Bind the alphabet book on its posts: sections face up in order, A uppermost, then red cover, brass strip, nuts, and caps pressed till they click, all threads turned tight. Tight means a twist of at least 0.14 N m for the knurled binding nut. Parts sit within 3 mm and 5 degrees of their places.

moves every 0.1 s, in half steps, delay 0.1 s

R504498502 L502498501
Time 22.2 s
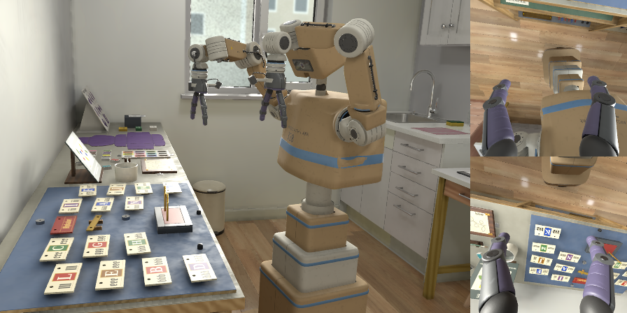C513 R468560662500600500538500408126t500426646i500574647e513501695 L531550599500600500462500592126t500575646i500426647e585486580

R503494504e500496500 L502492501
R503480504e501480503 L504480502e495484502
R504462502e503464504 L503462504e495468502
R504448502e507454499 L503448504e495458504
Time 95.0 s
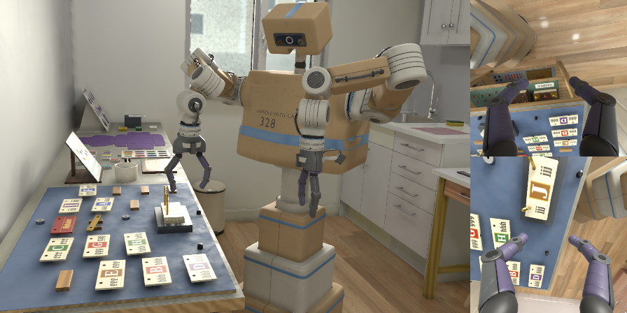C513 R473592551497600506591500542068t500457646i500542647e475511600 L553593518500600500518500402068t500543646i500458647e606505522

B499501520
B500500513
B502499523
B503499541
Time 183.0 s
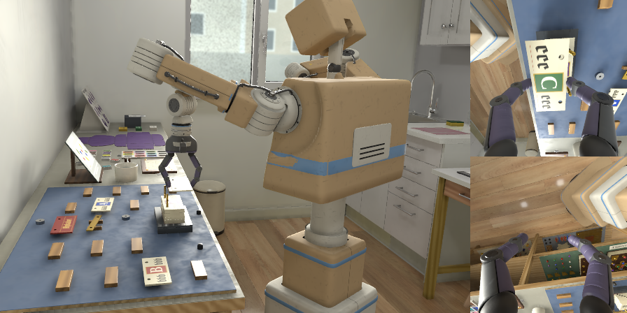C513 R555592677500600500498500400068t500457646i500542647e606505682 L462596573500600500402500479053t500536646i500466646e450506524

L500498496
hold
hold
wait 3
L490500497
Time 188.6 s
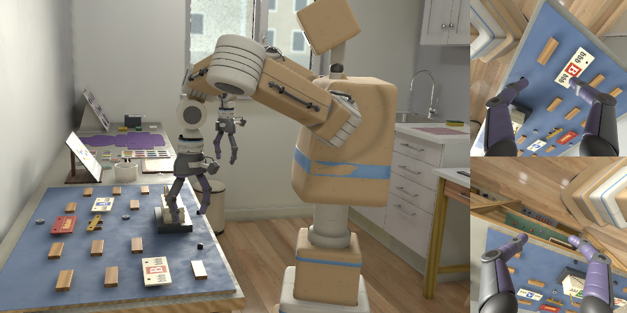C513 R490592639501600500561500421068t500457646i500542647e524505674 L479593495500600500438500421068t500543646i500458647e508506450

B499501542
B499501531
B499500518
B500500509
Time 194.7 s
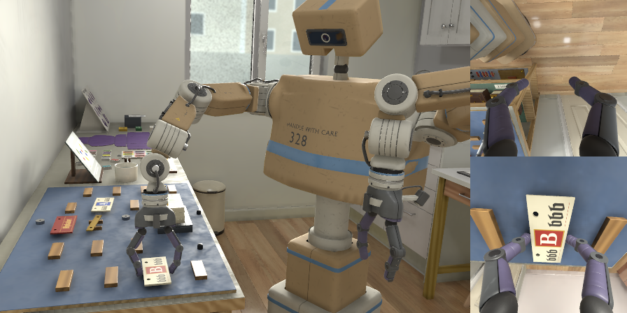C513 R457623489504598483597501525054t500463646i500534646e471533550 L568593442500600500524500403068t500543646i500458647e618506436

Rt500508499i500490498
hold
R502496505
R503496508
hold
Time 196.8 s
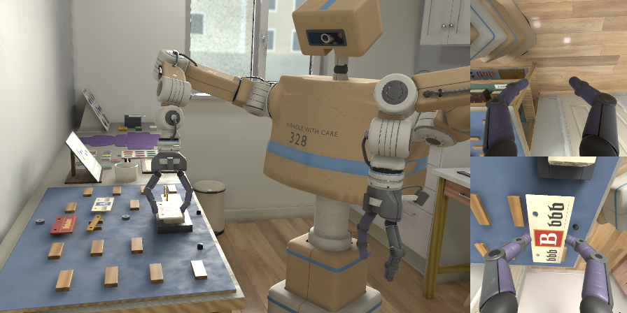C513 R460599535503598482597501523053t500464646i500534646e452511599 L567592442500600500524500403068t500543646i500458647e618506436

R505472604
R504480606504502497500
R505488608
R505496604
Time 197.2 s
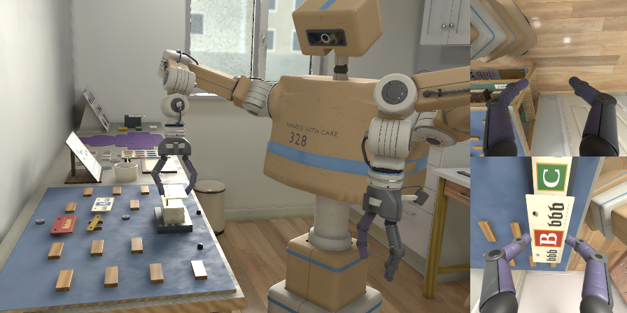C513 R461595557504598482598500522053t500464646i500534646e453513621 L567592442500600500524500403068t500543646i500458647e618506436

R504502597
R505504573
R505504547
R504502522
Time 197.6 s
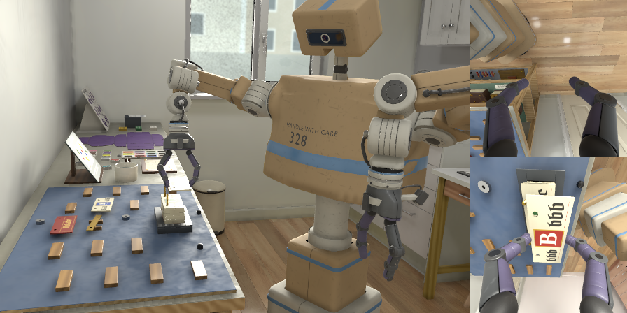C513 R461596573504598482598500522053t500464646i500534646e457520637 L567592442500600500524500403068t500543646i500458647e618506436

hold
R502498501
hold
hold
hold
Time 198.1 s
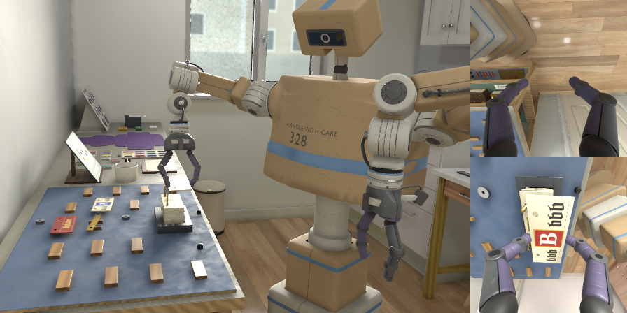C513 R461596573504598483598499522053t500464646i500534646e457521638 L567592442500600500524500403068t500543646i500458647e618506436

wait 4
R503496499
R502496496
hold
hold
hold
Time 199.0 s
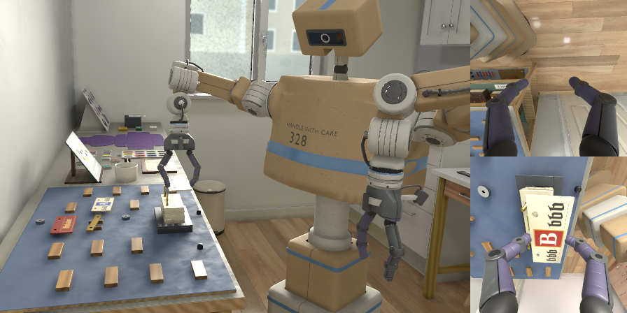C513 R461596573504598483598499522053t500464646i500534646e457520637 L567592442500600500524500403068t500543646i500458647e618506436

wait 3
R492502498e498492499
R480508494
R476512494
R480516494
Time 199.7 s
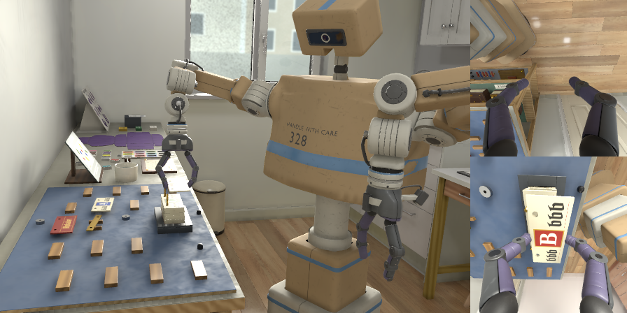C513 R458597572505598483598499522053t500464646i500534646e456520636 L567592442500600500524500403068t500543646i500458647e618506436

R490516497499498502500
R498514499
R502506501
hold
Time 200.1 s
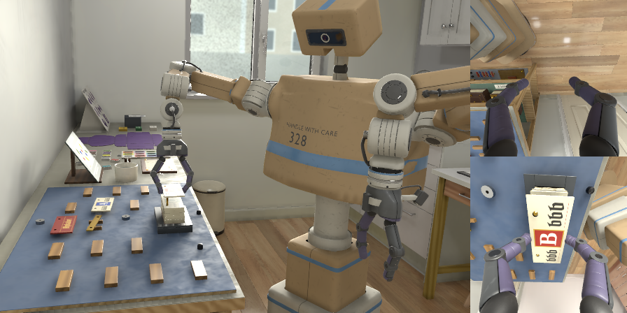C513 R456601571504598483597500523053t500464646i500534646e456521635 L567592442500600500524500403068t500543646i500458647e618506436

R504498502
hold
R502500501
R502510501
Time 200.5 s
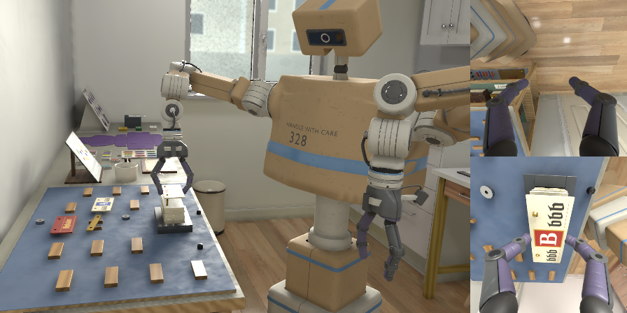C513 R456601571504598483597500523053t500464646i500534646e456521635 L567592442500600500524500403068t500543646i500458647e618506436

R502522501
R502526501
R504522502t500506499i500493499
R502514501t500502500i500497500
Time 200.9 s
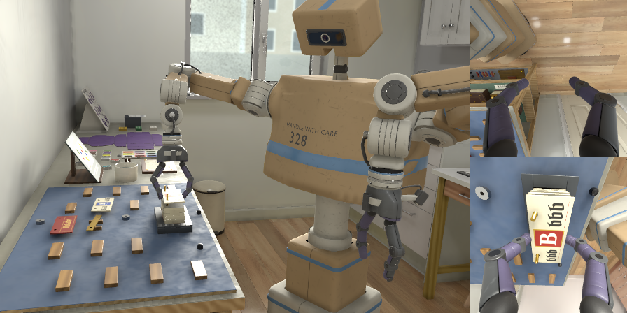C513 R456606571504598483597500523054t500464646i500534646e455523634 L567592442500600500524500403068t500543646i500458647e618506436

R502506501t500499500i500501500
Rt500497500i500503500
Rt500495500i500505500
Rt500494500i500507500
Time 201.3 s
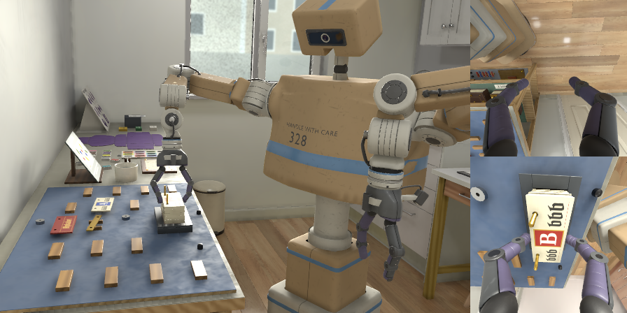C513 R456608571504598483597500523058t500461646i500536646e455523634 L567592442500600500524500403068t500543646i500458647e618506436

Rt500497500i500505500
hold
R502494501
R502480501
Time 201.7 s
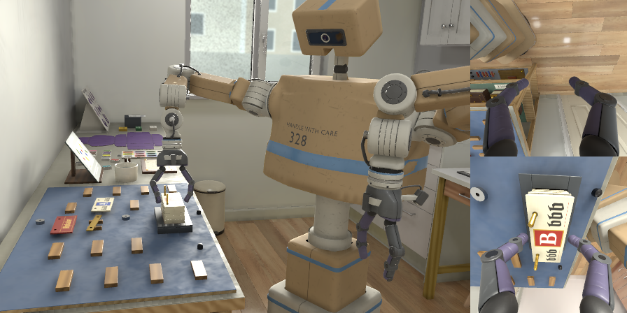C513 R456608571504598483597500523067t500457646i500541646e455523634 L567592442500600500524500403068t500543646i500458647e618506436

R499460502
R485436508502502501500
R464424517
R435446530506502501500
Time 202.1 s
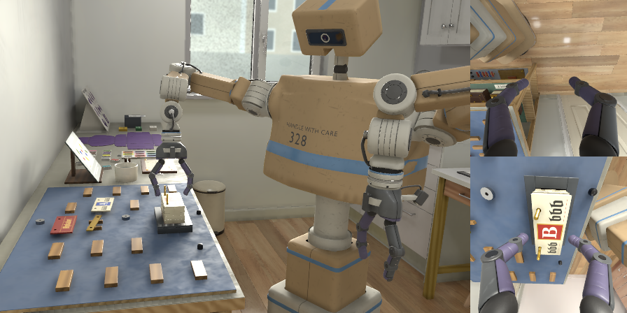C513 R454599573504599483597500522067t500457646i500541646e457520637 L567592442500600500524500403068t500543646i500458647e618506436

R411476542509502500500e500486496
R403508544509504500500e496492487
R400530545510504503500
R402540546509502505500
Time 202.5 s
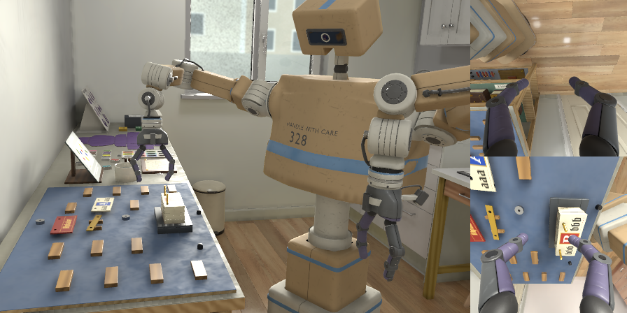C513 R435596581504599488598498520067t500457646i500541646e456519635 L567593442500600500524500403068t500543646i500458647e618506436

R403542544509502505500
R402544546511504505500
R402544546511504505500
R402544546510504507500
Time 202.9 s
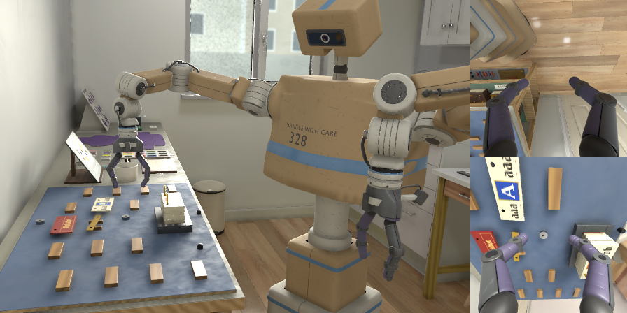C513 R415605590503600494598498518067t500457646i500541646e452521626 L567592442500600500524500403068t500543646i500458647e618506436

R408540543508502506500
R429532533506502505500e483540419
R455520522504502505500e487540437
R478508511
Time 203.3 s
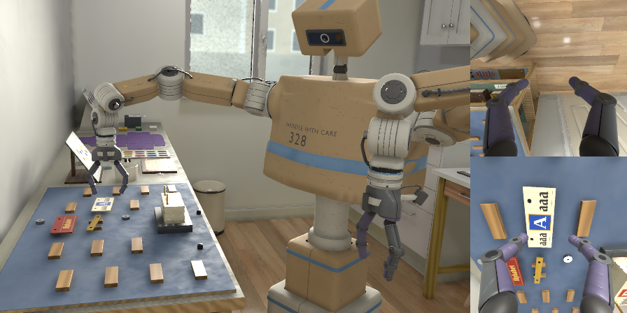C513 R398613598502600498599499516067t500457646i500541646e448528611 L567592442500600500524500403068t500543646i500458647e618506436

R494500504
hold
hold
hold
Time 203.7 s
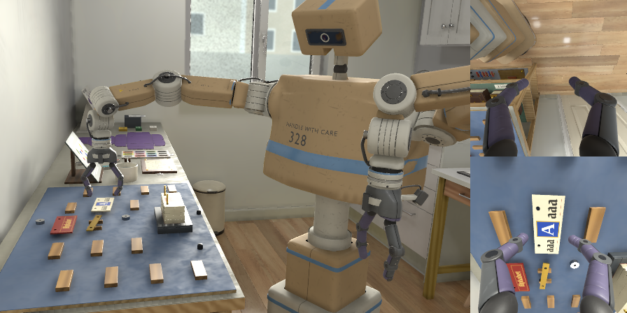C513 R396614599500600499599500516067t500457646i500541646e448529610 L567592442500600500524500403068t500543646i500458647e618505436

hold
hold
R506496501
hold
hold
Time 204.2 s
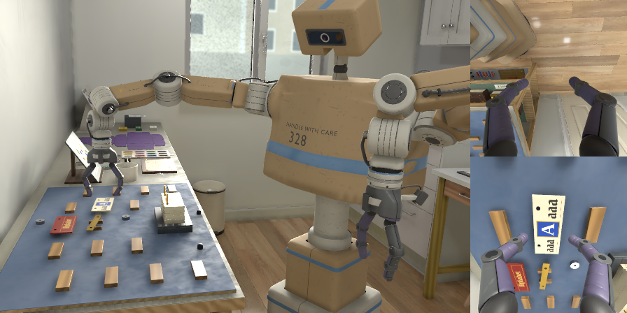C513 R396614599500600499599500516067t500457646i500541646e448528610 L567592442500600500524500403068t500543646i500458647e618505436

R504496500
hold
R504500500
R504510502502498501500
R504522502
R504536502
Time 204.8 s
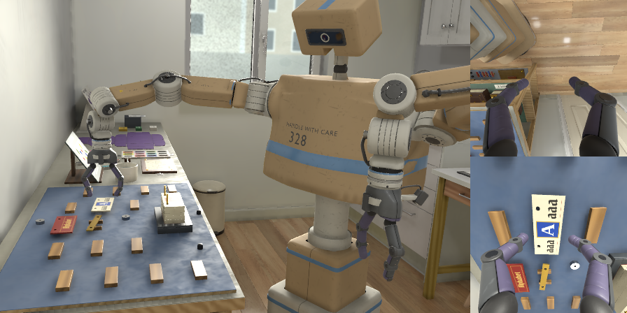C513 R396616599500600500599500516067t500457646i500541646e448530609 L567592442500600500524500403068t500543646i500458647e618505436

R504536502
R504526502
R504514502t500511500i500490500
R504506500t500503500i500495500
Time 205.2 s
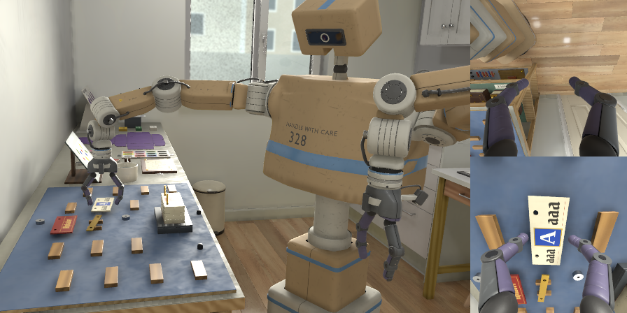C513 R396623600500600500599500516067t500458646i500541646e448534609 L567592442500600500524500403068t500543646i500458647e618505436

R504500500t500503500
Rt500501500i500499500
Rt500506499i500494499
Rt500509499i500489499
Rt500507499
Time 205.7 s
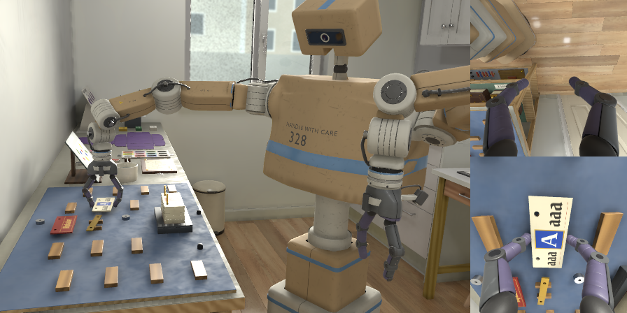C513 R396624600500600500599500516054t500465646i500535647e448534609 L567592442500600500524500403068t500543646i500458647e618505436

Rt500507499i500489498
Ri500489498
R504488500
R504476500
R518460496
R540446487
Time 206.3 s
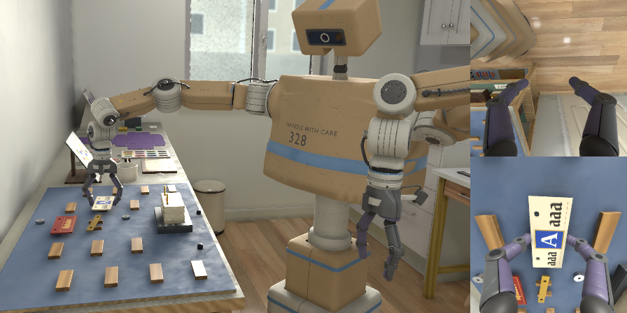C513 R396621600500600500599500516053t500465646i500535646e448531611 L567592442500600500524500403068t500543646i500458647e618505436

R563440478
R581444470502498501500
R589452467503496499500
R593454464501496498500e515474537
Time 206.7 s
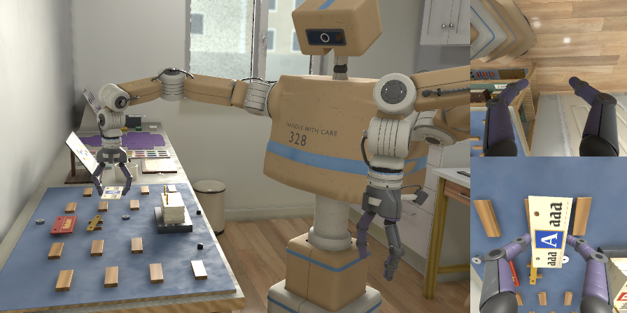C513 R409610594499600501598501517053t500465646i500535646e451524626 L567592442500600500524500403068t500543646i500458647e618505436

R593456464e512472524
R596456466499498497500e511470517
R594456465e508474506
R594456465500498496500e506470496
